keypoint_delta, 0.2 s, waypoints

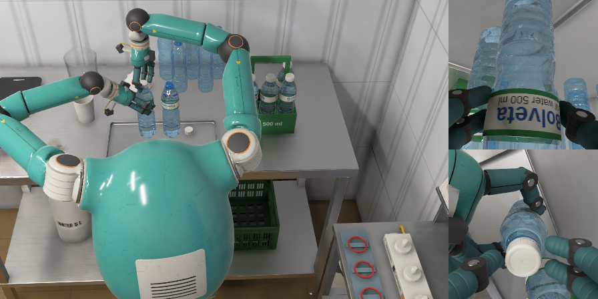R -235 1149 1439, -1 100 0, 29 1 96, 36, tips 0 -27 145, 12 27 146, -12 26 146. L -238 1234 1439, 58 69 43, -61 1 79, 51, tips 0 35 145, 12 -34 146, -12 -34 146. Base. Camera 1384, 2 71 70, 100 -3 0

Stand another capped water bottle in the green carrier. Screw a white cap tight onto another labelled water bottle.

R500500500501501504499501495t500504500i500497500m500497500 L500500500509500488491500511t500482496i500516496m500514497 B500500500
